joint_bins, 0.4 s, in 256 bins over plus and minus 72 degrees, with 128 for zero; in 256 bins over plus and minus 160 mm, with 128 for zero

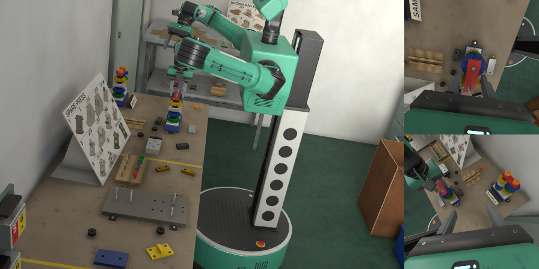R joints 100 59 -77 130 -80 69 15, 473 -141 1102, 29 50 -82, 86 -51 0, 73. L joints 113 29 -108 124 -77 74 -5, 427 72 965, 1 0 -100, -100 9 -1, 44. Torso joints 578. Base. Camera 488 2007 1771, -9 -89 -46, -99 3 15

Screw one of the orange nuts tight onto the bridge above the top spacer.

128 128 128 128 128 128 128 168 130 133 129 129 130 130 125 102 128 128 128 128
